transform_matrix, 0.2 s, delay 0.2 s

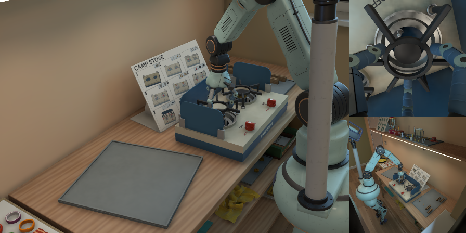R 420 -167 965, 0 0 -100, 86 51 0, 82, tips 0 -48 146, 42 25 147, -43 25 147. Base. Camera -254 1073 1714, 51 -71 -49, -83 -56 -4
matrix: -0.515 0.857 -0.001 0.420 0.857 0.515 0.000 -0.167 0.001 0.000 -1.000 0.965; gripper: 0.082; thumb: 0.000 -0.048 0.146; index: 0.042 0.025 0.147; middle: -0.043 0.025 0.147
base: 0.000 0.000 0.000

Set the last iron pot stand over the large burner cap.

matrix: -0.514 0.858 0.000 0.421 0.858 0.514 0.000 -0.168 0.000 0.000 -1.000 0.947; gripper: 0.067; thumb: 0.000 -0.032 0.144; index: 0.019 0.012 0.142; middle: -0.020 0.012 0.142
